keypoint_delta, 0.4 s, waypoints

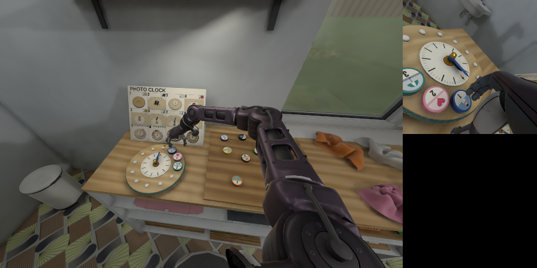R -117 483 451, 0 100 0, -100 0 -5, 54, tips 13 6 104, 20 72 105, 5 72 105, -8 34 55, -18 33 50. Base. Camera 555, 0 67 74, 100 0 0

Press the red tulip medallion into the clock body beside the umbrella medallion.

R558498491509500474495501527t500495500i500505500m500505500r500500500l500500500 B500500500
